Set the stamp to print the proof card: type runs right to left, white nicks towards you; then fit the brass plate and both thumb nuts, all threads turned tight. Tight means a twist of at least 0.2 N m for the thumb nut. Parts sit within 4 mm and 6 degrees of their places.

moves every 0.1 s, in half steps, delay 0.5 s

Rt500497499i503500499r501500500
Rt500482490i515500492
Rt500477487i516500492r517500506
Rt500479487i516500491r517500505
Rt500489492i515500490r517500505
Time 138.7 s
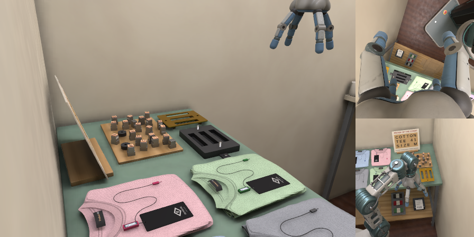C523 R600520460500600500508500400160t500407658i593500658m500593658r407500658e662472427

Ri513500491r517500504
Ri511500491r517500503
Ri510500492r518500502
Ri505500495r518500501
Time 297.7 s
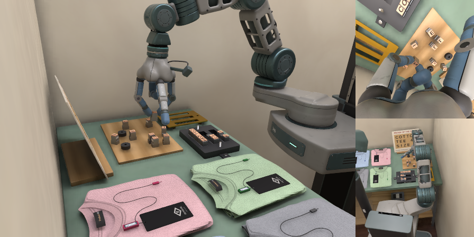C523 R488567431493600498405493470012t500484658i626500636m500516658r523500598e554482463

R572510492500494502500
R544514494500496500500
R520516496
R506518499500498498500
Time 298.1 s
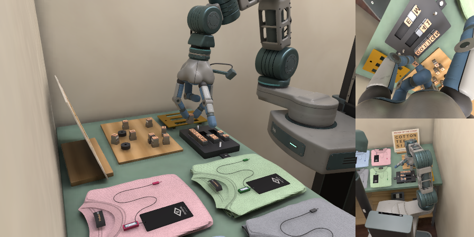C523 R515568428490599496408489463012t500484658i626500636m500516658r523500598e575475470

R500520500
R498520500
R500516500
R500512498
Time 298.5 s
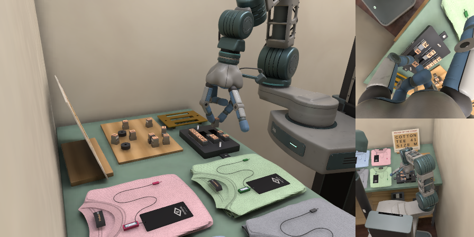C523 R531570426487599495410486459012t500484658i626500636m500516658r523500598e584473475

R500506500
R500502500
R502500502
R507500503
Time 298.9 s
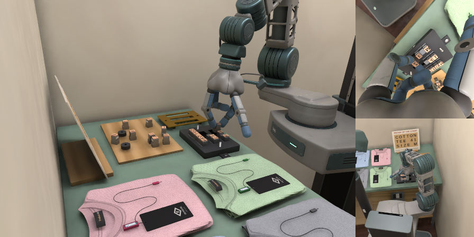C523 R532574426488599495410487458012t500484658i626500636m500516658r523500598e583473474

R507500503
hold
R498502498504500491500
R493504497506500482500
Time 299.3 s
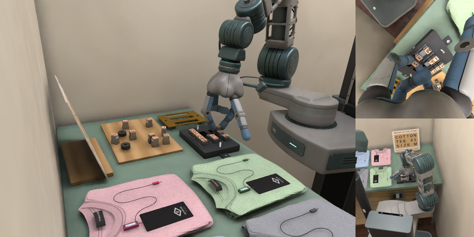C523 R532576426488599495410487458012t500484658i626500636m500516658r523500598e582473473

R493508495503500485500t500500499m500501500
R497510497496500491500
R502508498493500495500
R500508498t500501500m500499499
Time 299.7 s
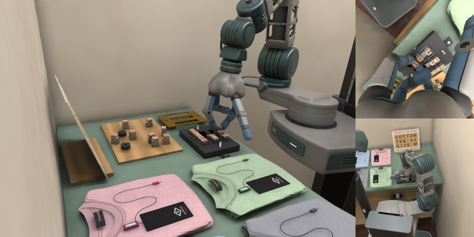C523 R533576426488599495410487458012t500484658i626500636m500516658r523500598e583473473

R500506498498500498500t500501501m500497499
R500502498498500500500m500496498
Rt500502501m500495499
Rt500502500m500495499
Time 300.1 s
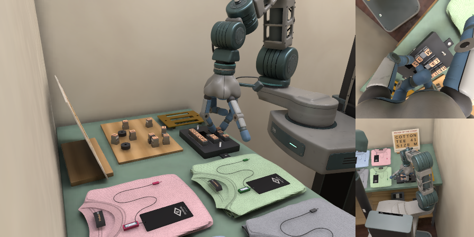C523 R532577425498600496409496458014t500484657i626500636m500517658r523500598e578474470

Rt500493500m500499499
Rt500491498m500501498
Rt500491498m500507500
Rm500507500
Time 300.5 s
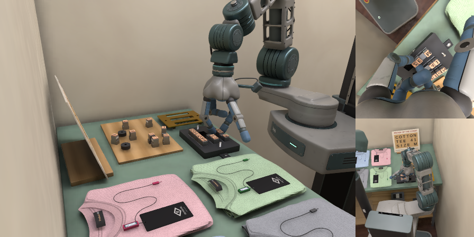C523 R532579425499600493409496458014t500484658i626500636m500516658r523500598e577474470

Rt500501501m500504501
Rt500504501m500500501
Rm500499500
Rt500503500
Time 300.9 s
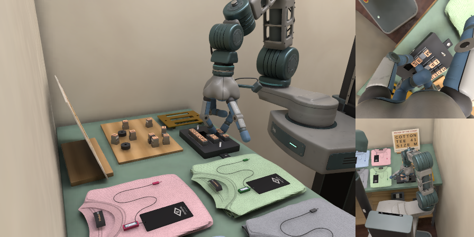C523 R532578425499600493409496458017t500479658i626500636m500516657r523500598e578474470

hold
Rt500501500
hold
hold
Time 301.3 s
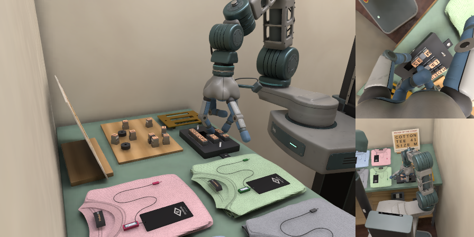C523 R532579425499600493409496458026t500476658i626500636m500521658r523500598e578474470

R500482500
R498466500500498500500
R488466501500486500500
R471476500502470502500
R441484501505444503500
R415490503507424503500e451522472
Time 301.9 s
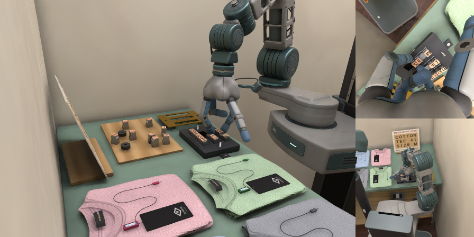C523 R532579425499600493409496458022t500479658i626500636m500520657r523500598e578474470

R390494504507414503500e431528466
R382498506505410503500
R384502501504410501500
R400506502504414501500
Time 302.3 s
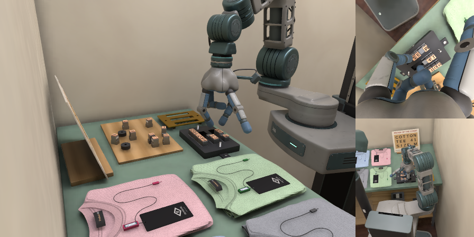C523 R529572425499600493414495449022t500479658i626500636m500520657r523500598e578474472

R429512501505432503500
R457516499503456503500
R481510498500478502500
R494504499
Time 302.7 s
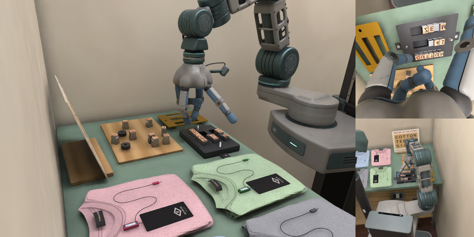C523 R508570426500600497458497409022t500479658i626500636m500520657r523500598e564479465

hold
hold
hold
hold
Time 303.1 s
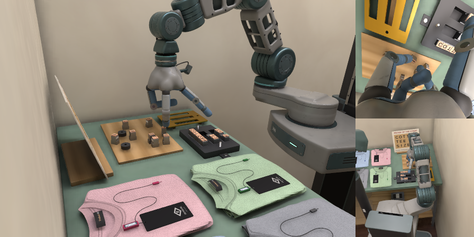C523 R492573427501600500506500400022t500479658i626500636m500520657r523500598e552484460

hold
R500512500500498500500
R500524498502496500500
R500526498502496500500
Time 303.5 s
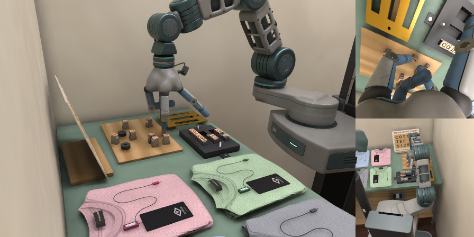C523 R492573427500600500510500400022t500479658i626500636m500520657r523500598e551484460

R500520500
R500510502
hold
hold
